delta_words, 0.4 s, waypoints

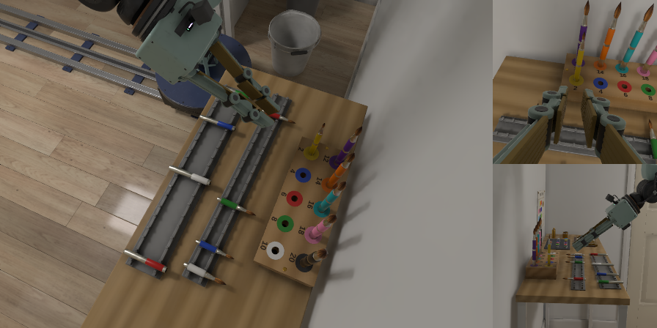R 30 488 323, 71 64 -30, -39 0 -92, 21. Camera 1427, -1 92 39, 100 1 0

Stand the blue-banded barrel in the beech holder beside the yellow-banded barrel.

R left 51 down 10 away 23 tipaway 11 tipleft 28
